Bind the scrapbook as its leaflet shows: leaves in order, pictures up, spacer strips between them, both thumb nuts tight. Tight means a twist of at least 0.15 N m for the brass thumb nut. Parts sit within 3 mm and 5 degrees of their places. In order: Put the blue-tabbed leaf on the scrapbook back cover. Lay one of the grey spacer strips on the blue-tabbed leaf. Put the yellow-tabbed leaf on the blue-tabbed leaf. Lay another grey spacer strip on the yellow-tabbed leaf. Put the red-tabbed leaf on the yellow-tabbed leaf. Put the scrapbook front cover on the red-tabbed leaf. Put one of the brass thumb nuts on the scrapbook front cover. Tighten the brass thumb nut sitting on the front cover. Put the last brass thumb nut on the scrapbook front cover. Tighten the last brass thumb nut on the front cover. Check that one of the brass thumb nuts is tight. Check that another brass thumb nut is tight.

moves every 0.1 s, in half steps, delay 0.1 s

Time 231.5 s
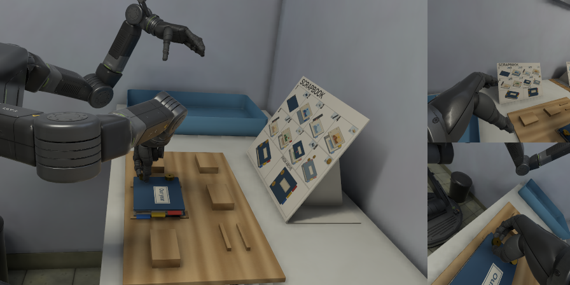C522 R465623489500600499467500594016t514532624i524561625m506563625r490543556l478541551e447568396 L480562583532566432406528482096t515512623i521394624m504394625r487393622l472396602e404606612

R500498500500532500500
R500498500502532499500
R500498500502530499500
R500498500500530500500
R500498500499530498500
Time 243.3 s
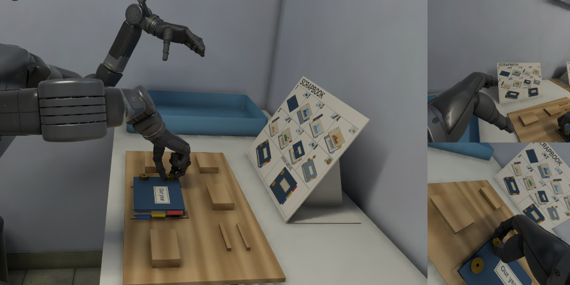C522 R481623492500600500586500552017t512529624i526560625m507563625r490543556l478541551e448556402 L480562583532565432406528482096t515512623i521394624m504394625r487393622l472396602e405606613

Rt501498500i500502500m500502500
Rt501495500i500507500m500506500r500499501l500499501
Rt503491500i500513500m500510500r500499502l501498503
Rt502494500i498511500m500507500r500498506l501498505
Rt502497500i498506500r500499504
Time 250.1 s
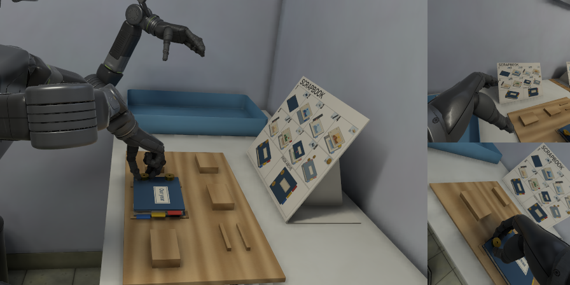C522 R465623489500600501583500555020t511529624i524563625m506565625r490543556l478541551e446557397 L480562583532565432406528482096t515512623i521394624m504394625r487393622l472396602e405607613

Rt502494500i500506500m500506500r500499501l500499501
Rt503491500i499510500m500507500r500499502l501498503
Rt503493500i499508500r500498506l500498505
Rm500503500r500499504l500499503
Rr500499507l500500502
Rt501500501i500500501l501500502
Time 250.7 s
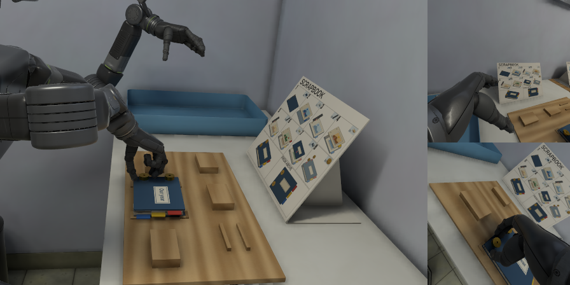C522 R465623489500600501583500555037t514521624i523572625m506572625r490541561l478539555e446557397 L480562583532566432406528482096t515512623i521394624m504394625r487393622l472396602e405607613

Rr500499503
Rr500500501l500500502
Rr500500501l500500502
hold
R497490499t500495500i500505500m500506501l500500502
R497478499t500490500i500511500m500511501
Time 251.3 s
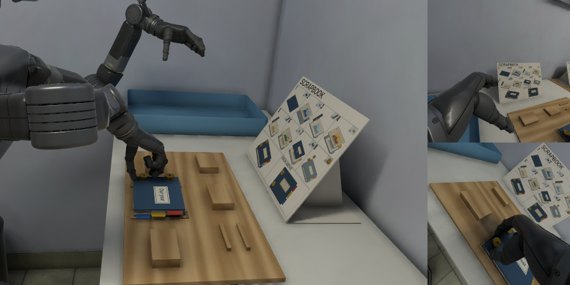C522 R465623489500600501583500555039t515520625i524573626m506573625r490540566l479539559e446557397 L480562583532566432406528482096t515512623i521394624m504394625r487393622l472396602e405607613

R500456494t500485500i500515500m500516500
R502434487t500486500i500513500m500513500
R503424467499498498500
R505428441501496496500m500503500e445480439
R506436421501494496500
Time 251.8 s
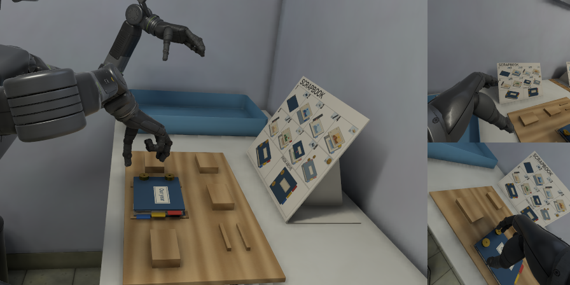C522 R466607483502600501582498557072t515503625i524590626m507590626r490540566l478539560e438551389 L480562583532565432406528482096t515512623i521394624m504394625r487393622l472396602e405607613

R508444413501494496500
R509450410500494494500
R510452408500494494500
R510452412498494494500
R508454419499496496500
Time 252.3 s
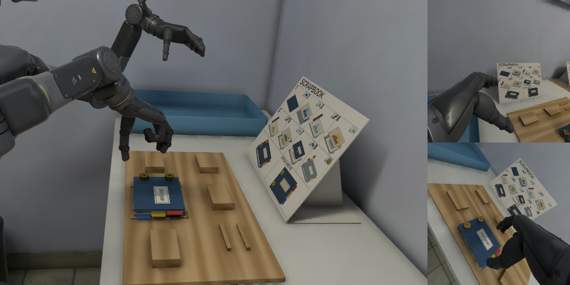C522 R468594460507600501579494561073t515502625i524590626m507591626r490540566l478539560e419558371 L480562583532565432406528482096t515512623i521394624m504394625r487393622l472396602e405607613

R506462432499496496500
R506472449
R503484471499498498500
R500492489
hold
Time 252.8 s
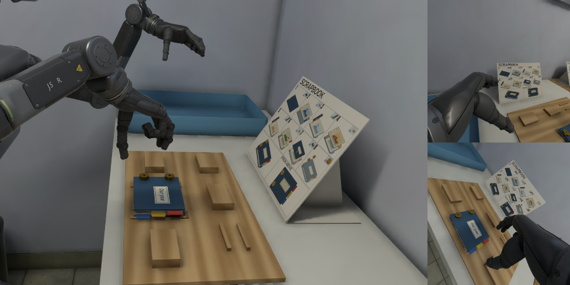C522 R470589449509600501578493563073t515502625i524590626m507591626r490540566l478539560e411563366 L480562583532566432406528482096t515512623i521394624m504394625r487393622l472396602e405607613

hold
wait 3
R496498501
R497498503
hold
hold
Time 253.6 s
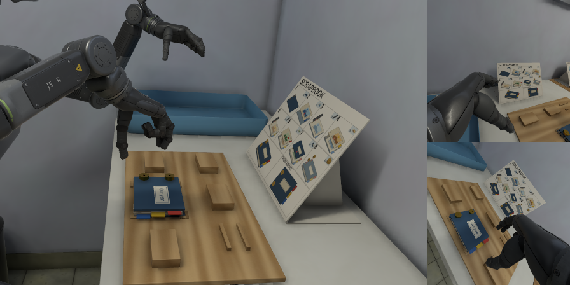C522 R469588449509600501578493563073t515502625i524590626m507591626r490540566l478539560e411562366 L480562583532566432406528482096t515512623i521394624m504394625r487393622l472396602e405607613

hold
hold
R497498499
hold
hold
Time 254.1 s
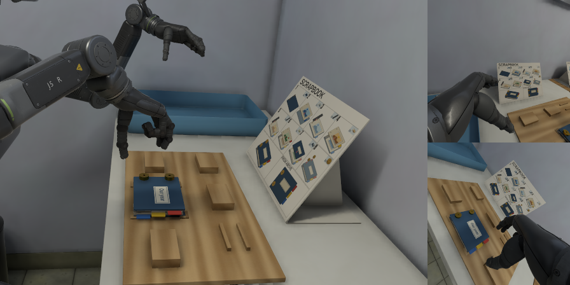C522 R469588449509600501578493563073t515502625i524590626m507591626r490540566l478539560e411562366 L480562583532566432406528482096t515512623i521394624m504394625r487393622l472396602e405607613

hold
hold
hold
hold
hold
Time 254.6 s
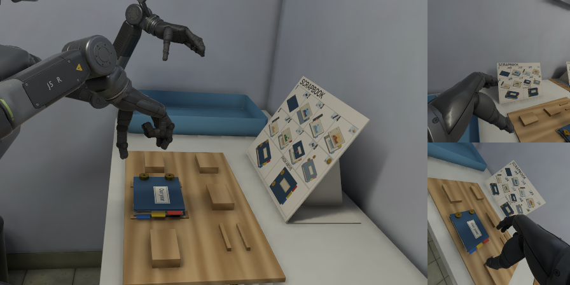C522 R469588449509600501578493563073t515502625i524590626m507591626r490540566l478539560e411562366 L480562583532566432406528482096t515512623i521394624m504394625r487393622l472396602e405607613

done
